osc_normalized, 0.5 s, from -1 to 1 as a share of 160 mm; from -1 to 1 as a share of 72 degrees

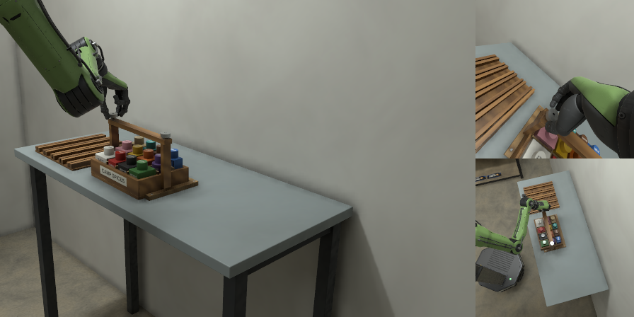R 479 -394 182, -2 -4 -100, 68 -73 2, 30, tips 15 23 124, 24 68 125, 7 69 125, -10 40 64. Base. Camera -1087 -492 557, 93 -18 -32, -17 -98 4

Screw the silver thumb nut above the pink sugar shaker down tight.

[0.004, 0.003, -0.003, -0.050, 0.031, 0.111, 0.85, 0.003, 0.007, -0.007, 0.000, -0.013, 0.002, 0.002, -0.018, 0.002, 0.000, 0.000, -0.007, 0.000, 0.000, 0.000]
